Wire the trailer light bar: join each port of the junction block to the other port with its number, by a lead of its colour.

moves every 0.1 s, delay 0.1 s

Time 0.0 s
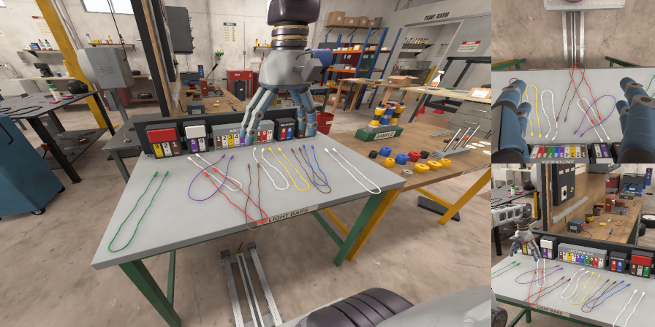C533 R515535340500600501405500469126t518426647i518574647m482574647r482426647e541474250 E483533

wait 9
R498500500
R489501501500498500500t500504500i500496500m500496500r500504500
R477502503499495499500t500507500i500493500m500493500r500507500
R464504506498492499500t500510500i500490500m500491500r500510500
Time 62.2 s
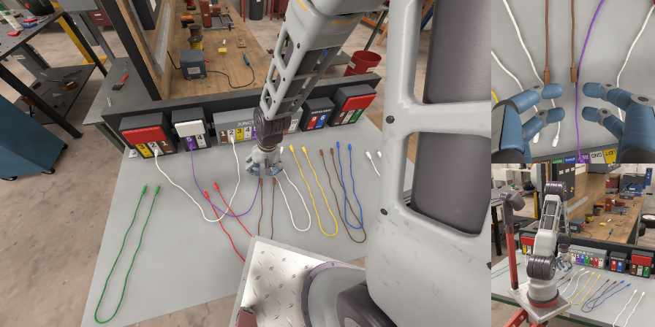C555 R512634339499600502400499500023t518481630i518520631m482519631r482481631e527487300 E516555

Rm500493503
hold
Rm500493502
Rm500494503
Rm500497503
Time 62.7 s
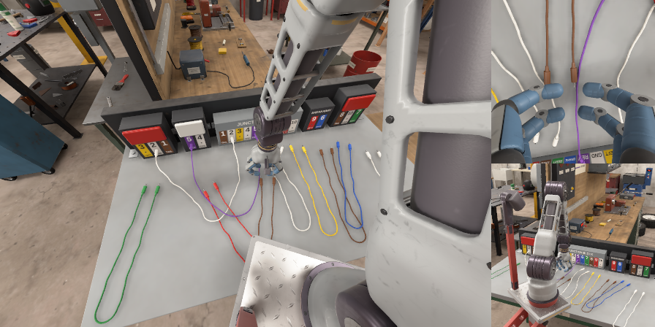C555 R512634339500600502400500500023t518481630i518520631m482513634r482481631e527487300 E516555

Rm500499504
Rm500502504
Rm500504504
Rm500505504
Rm500505504
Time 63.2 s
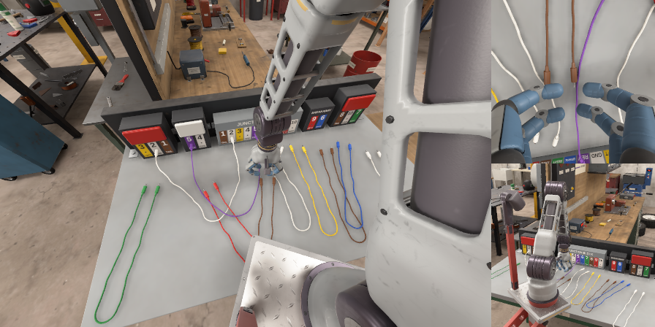C555 R512634339500600502400500500023t518481630i518520631m482513640r482481631e527487300 E516555

Rm500505504
Rm500504504
Rm500504503
R500500498
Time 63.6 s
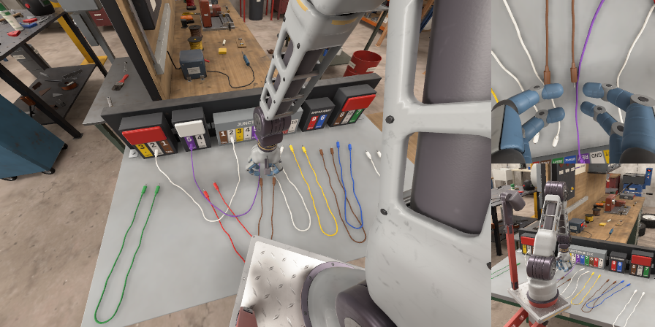C555 R512634339500600502400500500023t518481630i518520631m482519646r482481631e527487300 E516555

R501501490498500500500
R502502479496500499500
R503503470494499499500
R503504465493499500500
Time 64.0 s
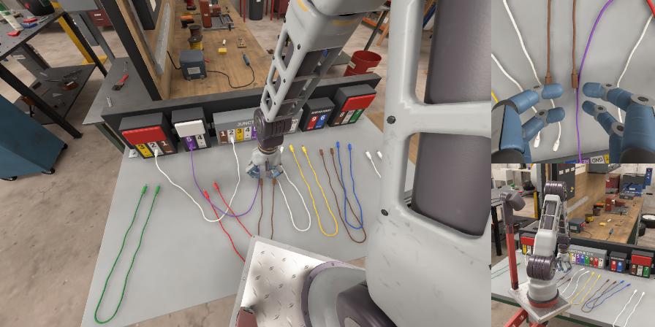C555 R513635333500600498400500500023t518481630i518520631m482521647r482481631e526486298 E516555

R503504466493499500500
R503505469494499500500
R502510476495499500500
R502515483495499500500
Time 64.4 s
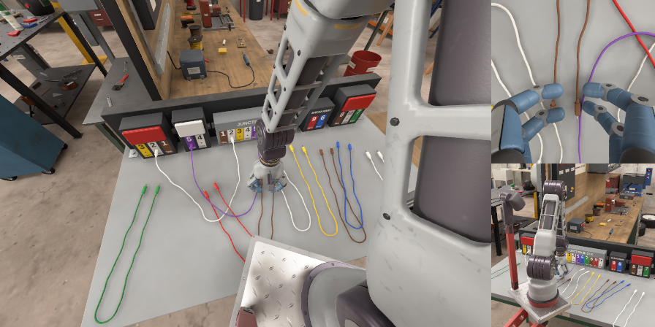C555 R514637320500599490400500498023t518481630i518520631m482521647r482481631e525486298 E516555

R501517491
R501516497
R500513500
R499510501
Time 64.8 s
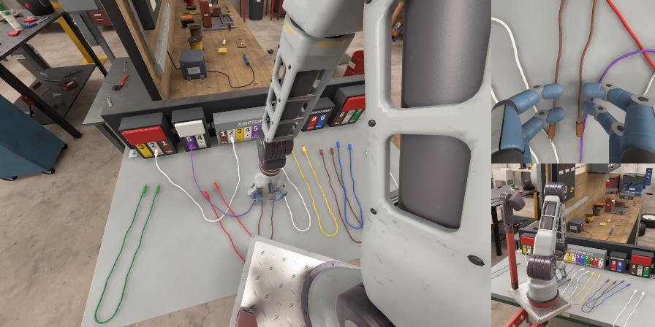C555 R515644316501599486400500497023t518481630i518520631m482521647r482481631e523491304 E516555

R495505502
R490502505
R484500508
R480500509
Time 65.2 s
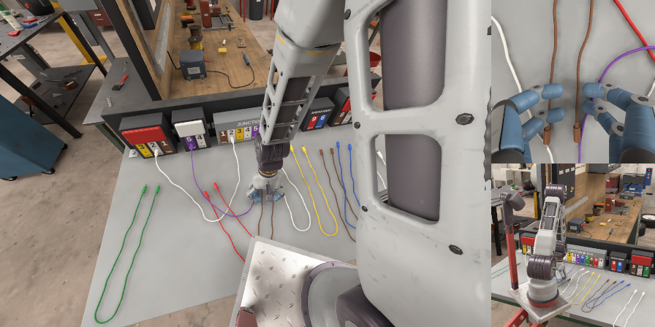C555 R512646318501599486400500497023t518481630i518520631m482521647r482481631e520493305 E516555

R478500511
R479500510
R482500509
R486500507
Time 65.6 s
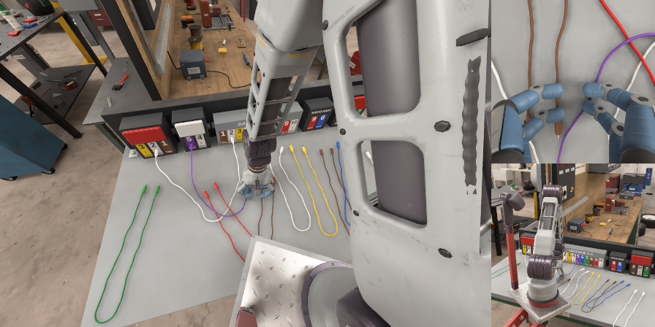C555 R503645322501599486400500497023t518481630i518520631m482521647r482481631e516494304 E516555

R493501504
hold
R500500500
hold
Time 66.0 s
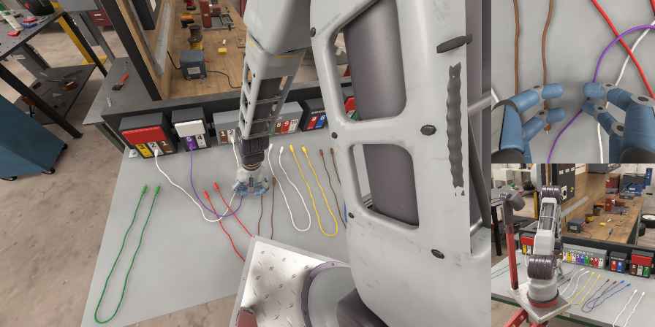C555 R501645323501599486400500497023t518481630i518520631m482521646r482481631e515495305 E516555

hold
R500494500m500520496
R501487501m500516491
R504481505502500500500m500509487
R507480511504500500500m500498488
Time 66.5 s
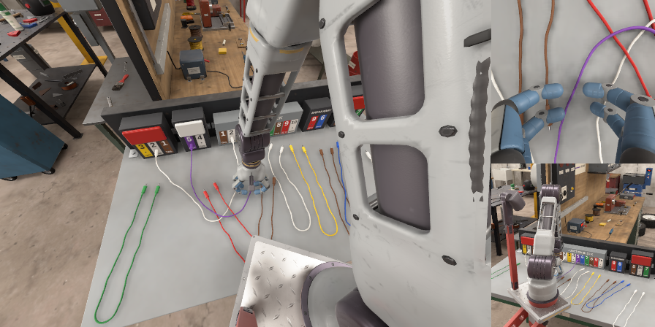C555 R501642323501599486400500497023t518481630i518520631m482534641r482481631e516493303 E516555

R513484519506500500500m500493492
R517489526507500500500m500491497
R519493528507500500500m500494499
R517494525507500500500m500495500
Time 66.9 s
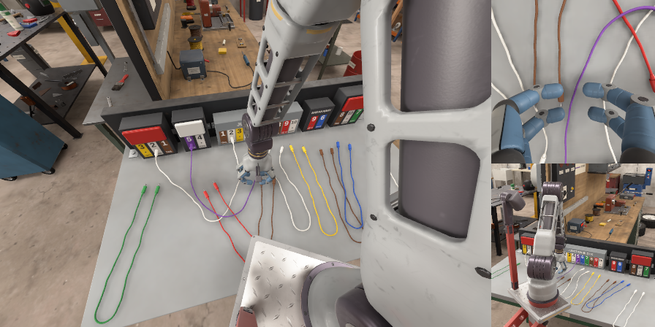C555 R507636333500600496400500497023t518481630i518520631m482525631r482481631e523488299 E516555

R513496519505500500500m500495500
R509497514504500500500t500499500i500498499m500499499r500502499
R505499508t500502498i500494497m500495497r500506497
Rt500501500i500499500m500498500r500499500
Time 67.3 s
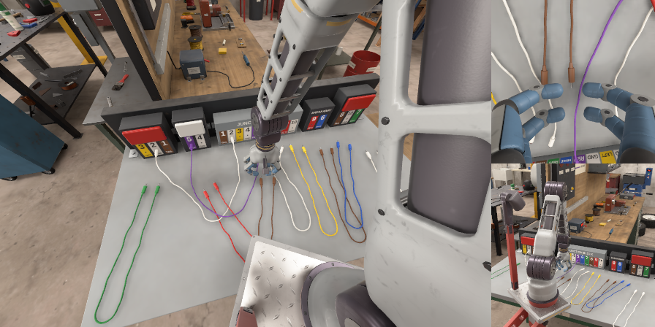C555 R512635340500600502400500497021t518481630i518518630m482521630r482483630e526488300 E516555

Rt500502499i500497499m500496499r500502499
Rt500499501i500503501m500500501r500497501
Rm500500501r500498501
R500502495500501500500i500503501
R500507487500503500500
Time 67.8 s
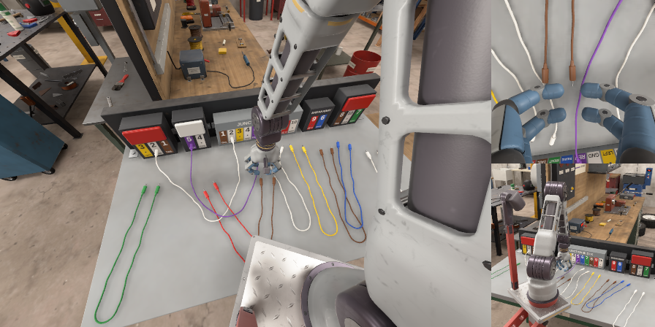C555 R512635340500600502400500497021t518481630i518518630m482519630r482481630e526488300 E516555

R500512480501505500500
R500514476500506500500
R500515478500505500500
R500516482500505500500
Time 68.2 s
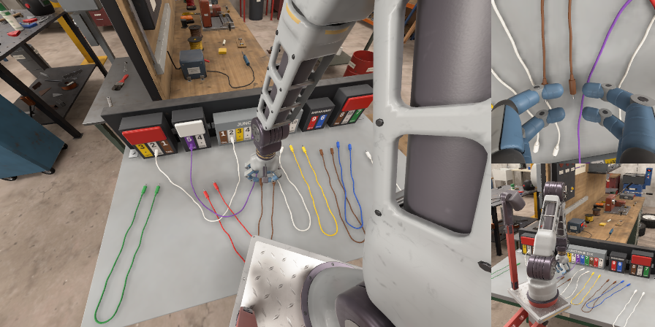C555 R512639333500600502400500503022t518481630i518519630m482519631r482481630e524488300 E516555

R499517488500504500500
R500517493500503500500
R500516497500502500500
R500514499
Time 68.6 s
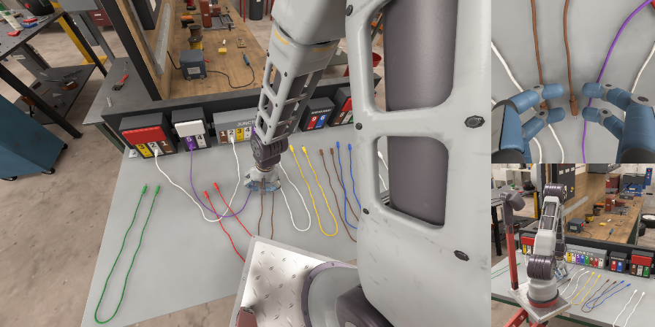C555 R511646327500600502400500509022t518481630i518519630m482519631r482481630e520493305 E516555

R500511499
R500508500
R500505500
hold
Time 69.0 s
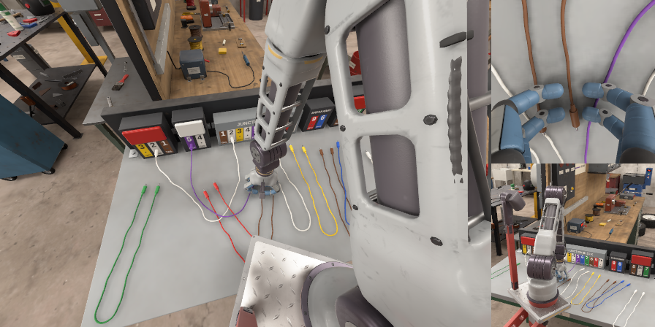C555 R511650327500600502400500510022t518481630i518519630m482519631r482481630e519496308 E516555

hold
hold
R500502501
R500503501
R500503501
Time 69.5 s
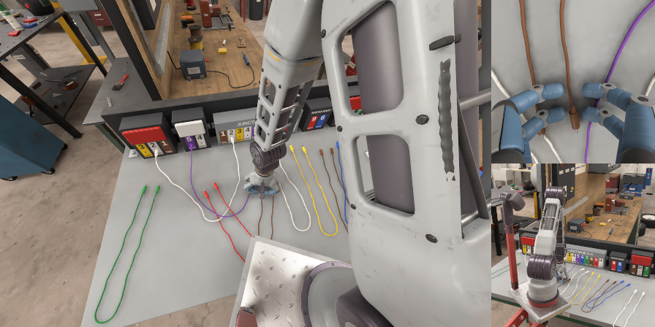C555 R511651327500600502400500510022t518481630i518519630m482519630r482481630e519497309 E516555

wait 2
Rt500502501i500499501m500498500r500502500
Rt500505501i500496501m500495500r500505500
hold
Rt500504500i500495500m500495500r500505500
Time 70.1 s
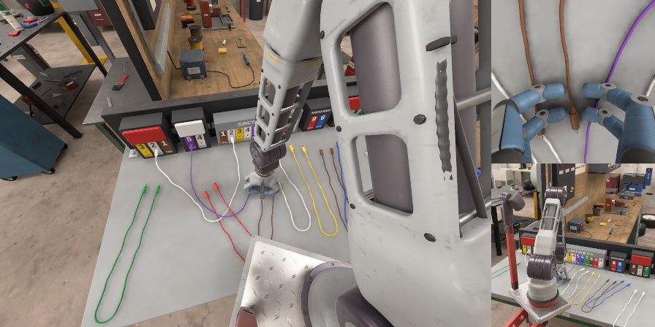C555 R511651327500600502400500510019t518483630i518518630m482518630r482483631e519497309 E516555

Rt500503500i500495500m500495500r500505500
Ri500495500m500495500r500505500
Rt500503500i500496500m500495500r500505500
Ri500496501m500501500r500499500
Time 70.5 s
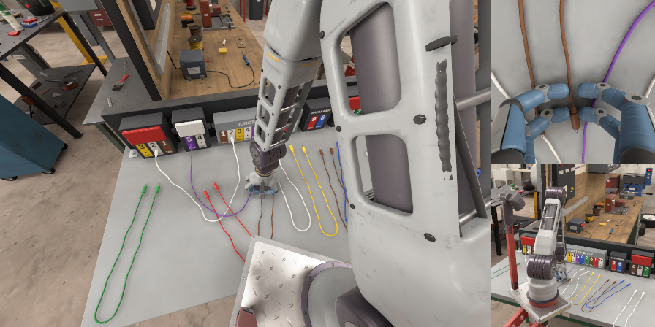C555 R511651327500600502400500510008t518488630i518512630m482514631r482488631e519497309 E516555

Rt500503501i500496501r500499500
Rt500504500i500495500m500500499
Rt500504500i500495500
Rt500504500i500495500
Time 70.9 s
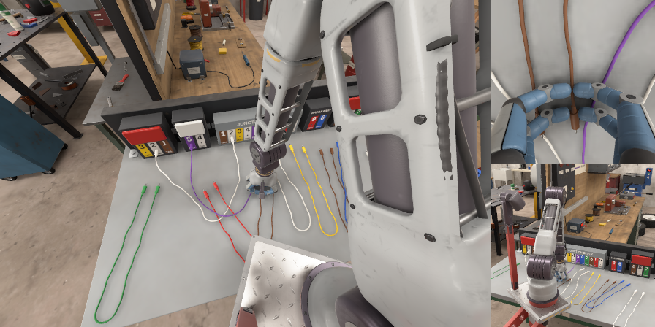C555 R511651327500600502400500510000t518491630i518508631m482514630r482487631e519497309 E516555

Rt500504500i500495500
Rt500503498i500494497m500495498r500506497
Rt500510492i500483488m500484491r500518489
Rt500516487i500475479m500475483r500526481
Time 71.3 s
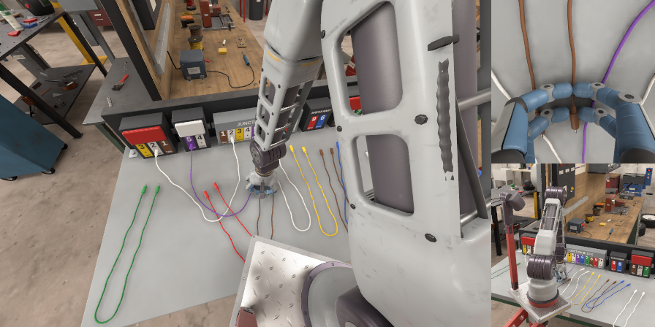C555 R511651327500600502400500510000t518492631i518507631m482513630r482488631e519497309 E516555

R500500500t500518486i500473477m500474481r500527479
R498495499
R496489499
R493481499
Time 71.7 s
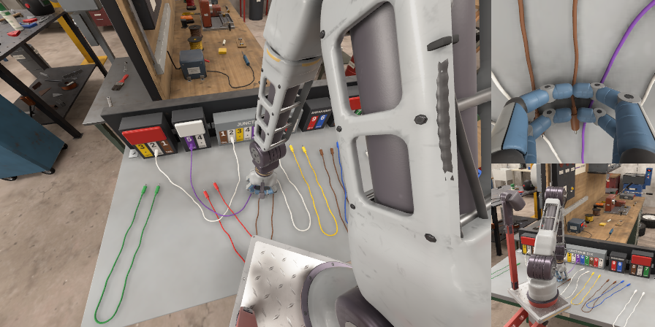C555 R511650327500600502400500510000t518493630i518507630m482512629r482491629e519495307 E516555

R490474499500499500500
R485469498500498501500
R479466499500497502500
R469466501500496503500
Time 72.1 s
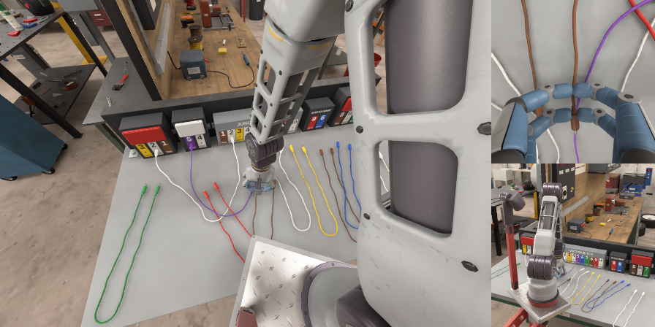C555 R506639326499600502400499508000t518493630i518507630m482512629r482491629e520487296 E516555

R459468504500496503500
R450477507499495503500
R444486509499495503500
R442495510500495503500
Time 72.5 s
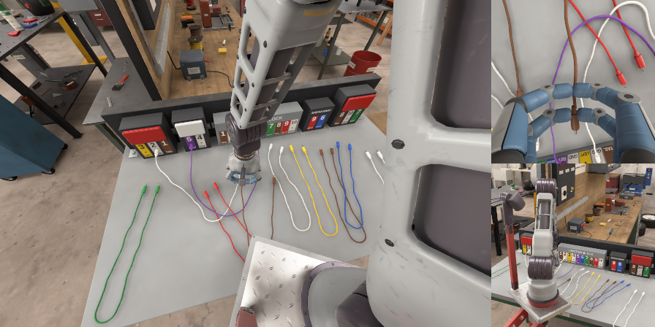C555 R491629328496600502400496503000t518493630i518507630m482512629r482491629e518483289 E516555

R442498511500495503500
R441501512500495503500
R441501512500495503500
R441501511500496504500
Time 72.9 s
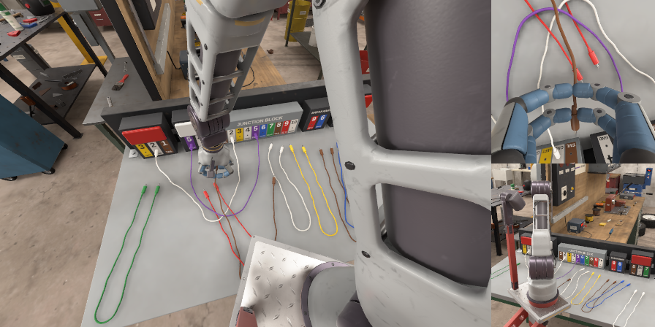C555 R464627332492600501400492495000t518493630i518507630m482512629r482491629e504490290 E516555

R442500511500496504500
R441501511500495504500
R441503512500495503500
R444510512500495503500
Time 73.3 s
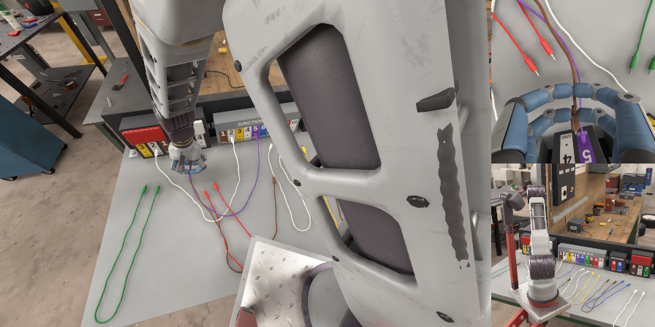C555 R440627336488599500401488488000t518493630i518507630m482512629r482491629e493498292 E516555

R448516511500495504500
R457522509500496504500
R468525508500497503500
R480525505500498502500
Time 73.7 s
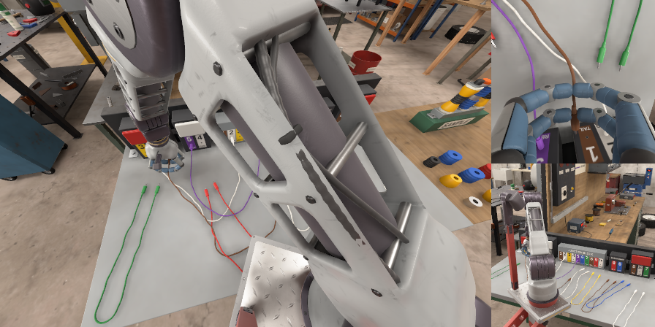C555 R420634341484599499403484482000t518493630i518507630m482512629r482491629e482511297 E516555

R488521503
R495512502
hold
R500499500501500501500
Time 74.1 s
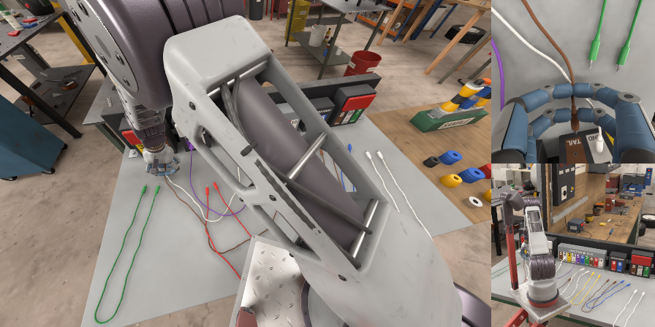C555 R416641342483598499403483481000t518493630i518507630m482512629r482491629e480516298 E516555

R500499500
hold
hold
hold
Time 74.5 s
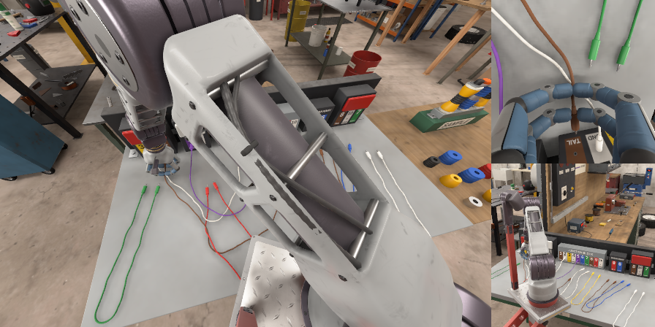C555 R416641342482598499404482481000t518493630i518507630m482512629r482491629e480515298 E516555

R498501509499500499500
R497501519
R496501525498501500500
R496500524
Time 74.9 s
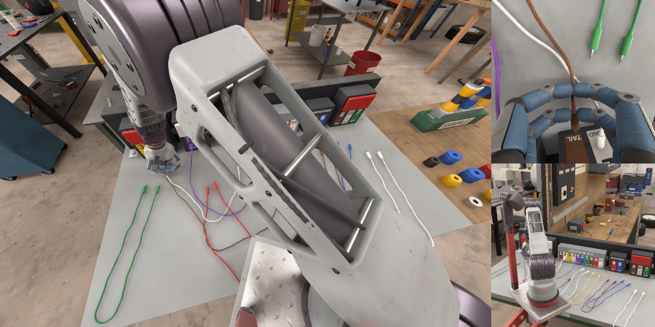C555 R415641347483599498403483481000t518493630i518507630m482512629r482491629e479518300 E516555

R495501521499501500500
R497500516
R498500510
R499500506
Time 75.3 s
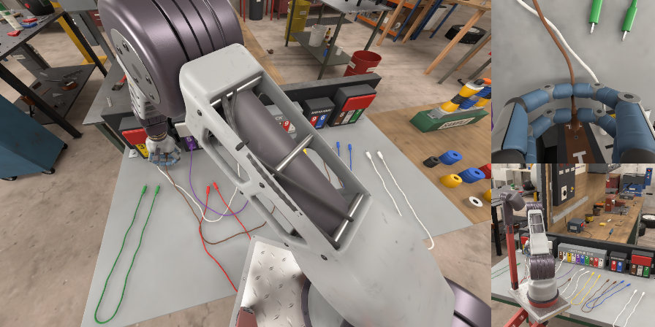C555 R413641354483598497403482482000t518493630i518507630m482512629r482491629e479523305 E516555

R498501505
R498500505
R499500505
R499499505m500474482
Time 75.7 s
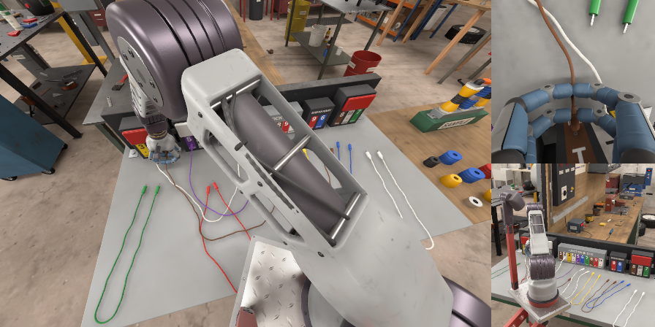C555 R413641356483598497403483482000t518493630i518507630m482512629r482491629e479525306 E516555

hold
hold
hold
R499500504502501500500
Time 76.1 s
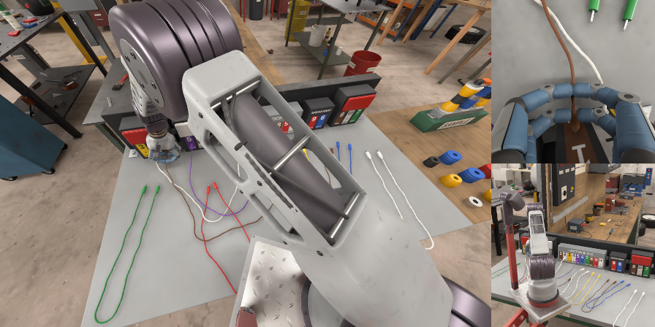C555 R413641357483598497403483482000t518493630i518507630m482511629r482491629e479525306 E516555

R498500507503501501500
R498500508504501501500t500518486
R498499509504501501500
R498498509504501501500
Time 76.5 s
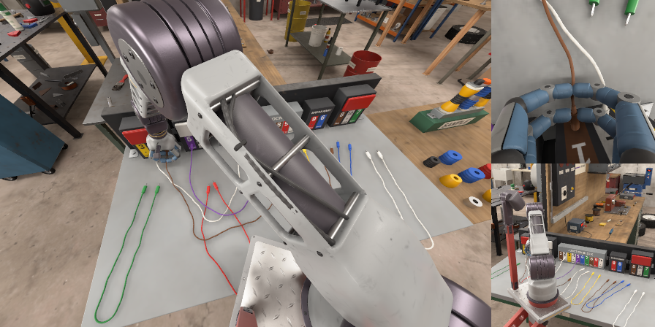C555 R412642359482598501403483483000t518493630i518507630m482511629r482490629e479525306 E516555

R498499508503500501500
hold
hold
Rr500526481
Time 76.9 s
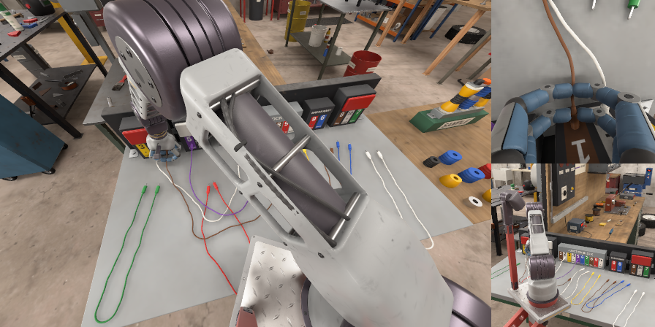C555 R412642360482598505403483482000t518493630i518507630m482511629r482490629e479524306 E516555

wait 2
R499498504
R500498502
R500499500i500472477m500474481
R500499499
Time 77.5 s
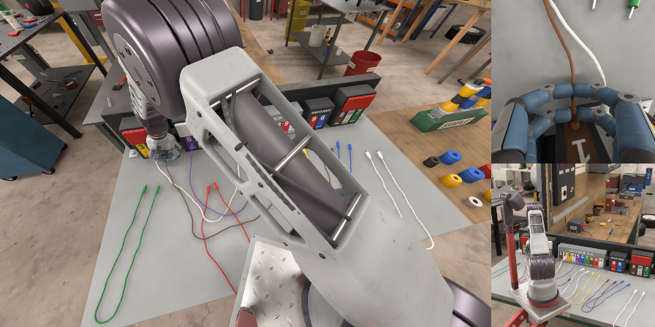C555 R412641359481598505403482482000t518493630i518507630m482512629r482491629e479524305 E516555

R500499499
Rr500526480
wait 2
Rt500516488i500475480m500476483r500523483
R500499500t500505494i500488491m500487492r500512492
Rt500493499i500506498m500502499r500496499
R500498500t500488500i500513500m500508501r500491501
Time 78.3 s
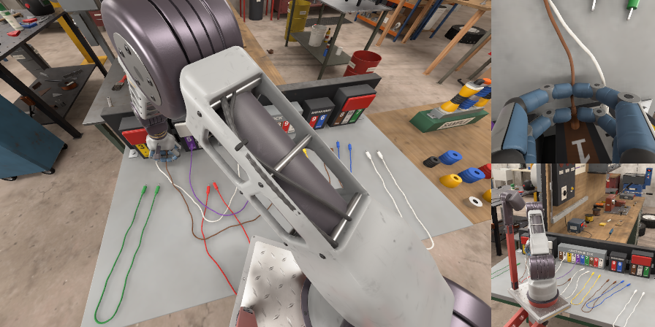C555 R412641359481598504403482482000t518492630i518506629m482512629r482490630e479524305 E516555

R501495499t500488502i500515502m500509501r500490501
R502492498i500510502
R504489497t500498501i500503501m500502501r500497501
R506486495
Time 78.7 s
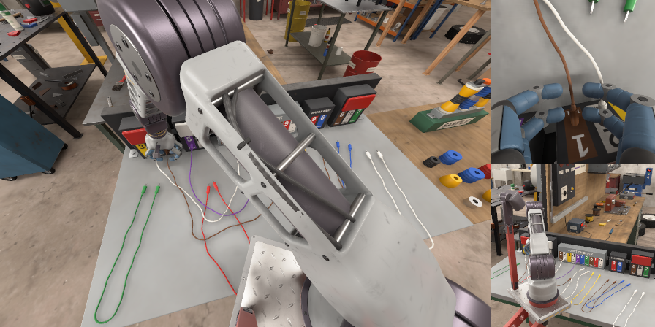C555 R413638358481598505403482482024t518480631i518520630m482520630r482480630e480521304 E516555

R511484494t500501500r500501500
R515484494500501499500
R521484494500502499500
R527486493500504499500
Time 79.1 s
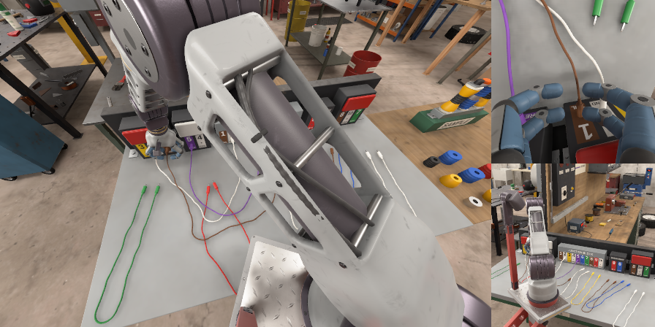C555 R418633356482598505403483483023t518480631i518519630m482520631r482480631e483516302 E516555

R534490494499505499500
R538493494499505498500
R542495494499506498500
R546496494499506497500
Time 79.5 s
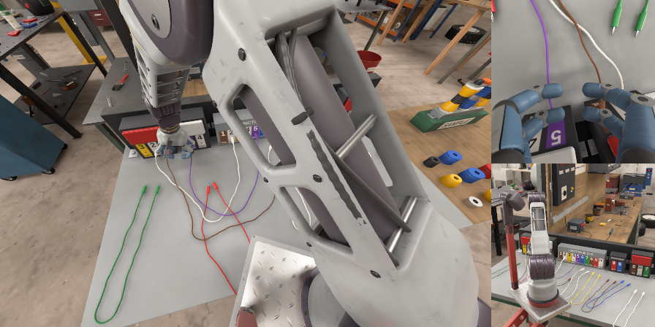C555 R432629354483598506402484490023t518480631i518519630m482519631r482481631e490506300 E516555

R550497494498507497500
R554498494498507497500
R557498493499508498500
R558499493499508497500
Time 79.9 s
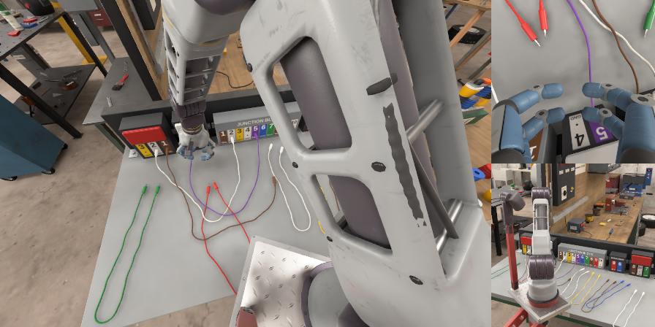C555 R456628351487599505401487501023t518480631i518519630m482519631r482481631e503496298 E516555

R559499492499508497500
R560500493498508497500
R560499493499508497500
R559500493499508497500
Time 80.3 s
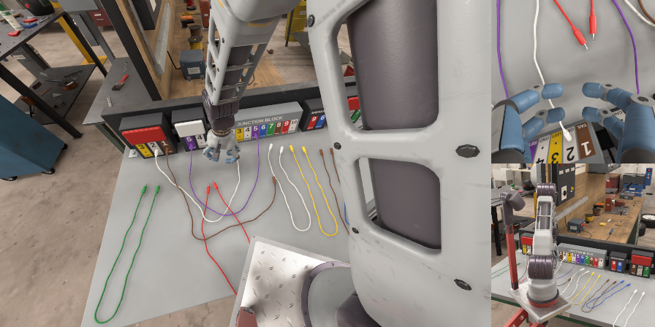C555 R480628348491600505401491513023t518480631i518519630m482519631r482481631e514490298 E516555

R559501492499508497500
R559503493498508497500
R559505493498508497500
R559507493498508497500
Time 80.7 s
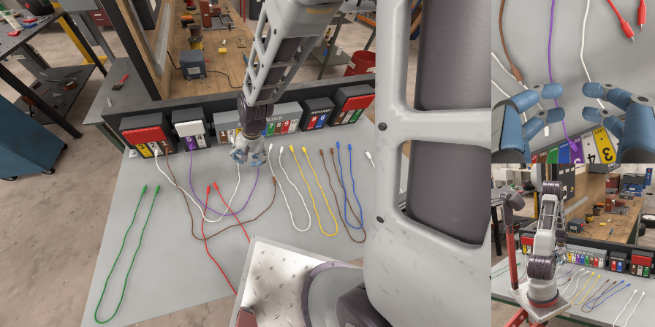C555 R504629346495600504403494524023t518480631i518519630m482519631r482481631e526486298 E516555

R558509493499508497500
R555510493499508497500
R548510494499507497500
R541510495499506497500
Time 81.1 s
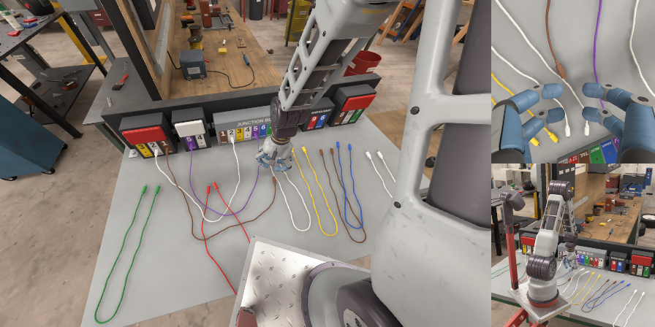C555 R527633343499600502406498534023t518480631i518519630m482519631r482481631e536486300 E516555

R532508496499505498500
R523505497
R512503498500502499500
hold
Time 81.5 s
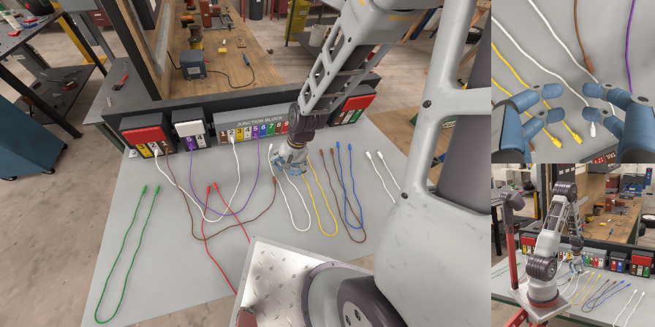C555 R537635342500600502408500539023t518480631i518519630m482519631r482481631e541487302 E516555

hold
hold
R495503495500494500500
R489506489500488500500
